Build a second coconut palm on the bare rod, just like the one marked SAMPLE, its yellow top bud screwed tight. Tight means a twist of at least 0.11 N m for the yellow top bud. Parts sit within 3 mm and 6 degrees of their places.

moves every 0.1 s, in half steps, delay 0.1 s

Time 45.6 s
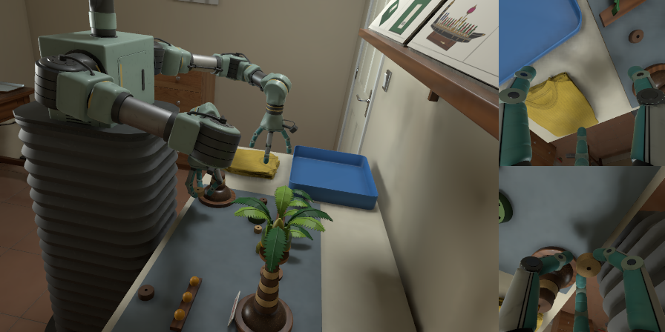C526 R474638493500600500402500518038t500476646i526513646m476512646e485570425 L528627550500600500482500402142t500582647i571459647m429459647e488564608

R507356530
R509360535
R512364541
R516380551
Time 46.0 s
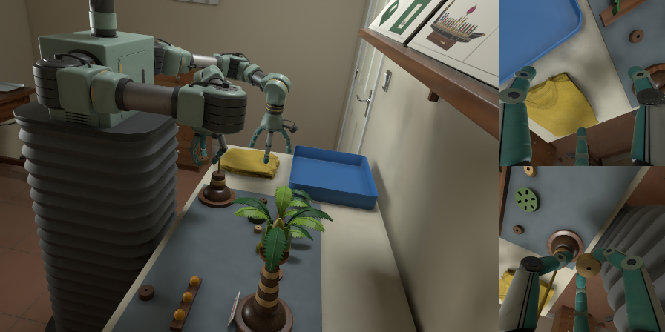C526 R475613499500600500402500518038t500476646i526513646m476512646e487552430 L528627550500600500482500402142t500582647i571459647m429459647e488564608

R520400558
R529430567
R534454567
R532478556
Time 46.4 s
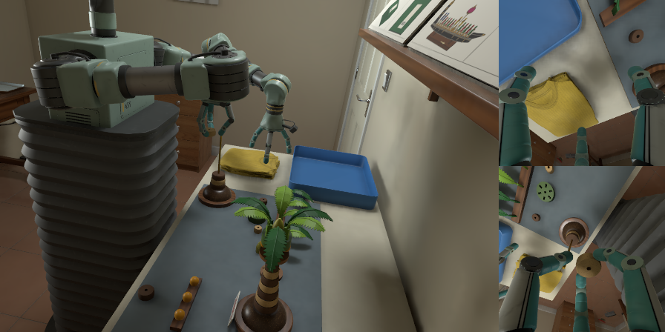C526 R479594509499600499402499518038t500476646i526513646m476512646e487538440 L528627550500600500482500402142t500582647i571459647m429459647e488564608

R524494536
R513502516
hold
hold
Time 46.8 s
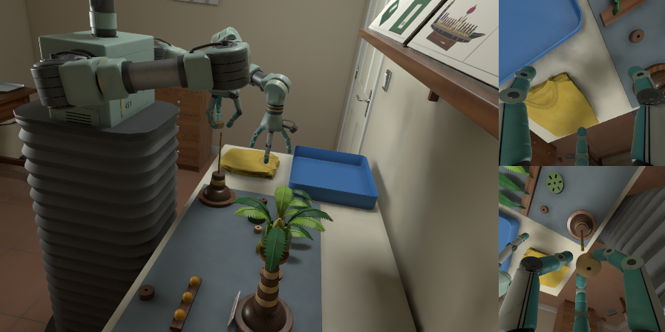C526 R484592517499600499402499518038t500476646i526513646m476512646e487536447 L528628551500600500482500402142t500582647i571459647m429459647e488564608

hold
hold
hold
hold
hold
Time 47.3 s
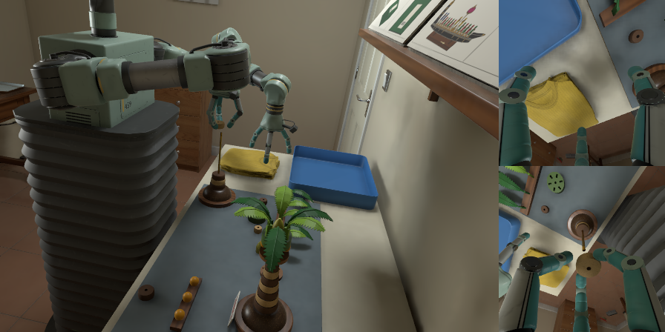C526 R485593517499600500402499518038t500476646i526513646m476512646e487536447 L528627550500600500482500402142t500582647i571459647m429459647e488564608

hold
R499498496
R506500489
R513502482500500503500
R514506480
R510510485500500503500
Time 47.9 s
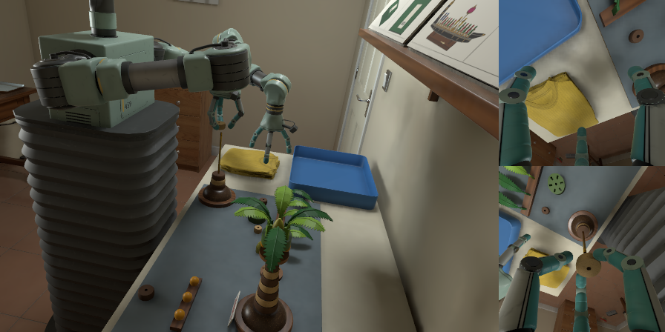C526 R486593516499600500402499518038t500476646i526513646m476512646e487536446 L528627550500600500482500402142t500582647i571459647m429459647e488564608

R503512492
R500510497
R499510499
R496512499
